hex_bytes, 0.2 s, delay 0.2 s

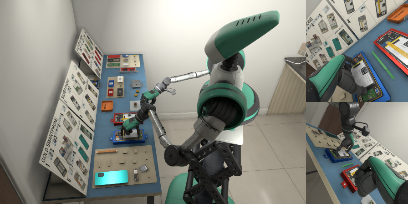R -29 1017 1227, -34 90 -27, -72 -44 -54, 0, tips 21 44 80, 17 47 124, 6 44 74, -10 40 66, -22 39 59. L -114 1050 1044, -1 100 0, 99 1 10, 56, tips 16 1 125, 15 -94 126, 6 -45 63, -10 -42 56, -22 -42 51. Base. Camera 1941, 1 62 79, 100 -2 0

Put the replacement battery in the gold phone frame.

800800800800800800FFF8008008008008008008008008008008008008008008007FE8048117FB81380094C800800800800800800800800800800800800800800800800800800
